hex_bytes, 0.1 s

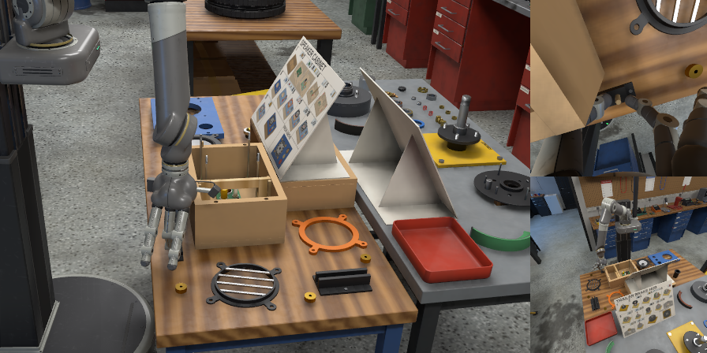R -171 855 1275, -1 100 -5, -17 -5 -98, 22, tips 0 -24 175, 30 125 157, 0 21 178, -30 124 157. Base. Camera 1694, 2 47 88, 100 -5 0

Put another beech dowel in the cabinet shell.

800800800800800800E9D800800800800800800800800800800800800800800800
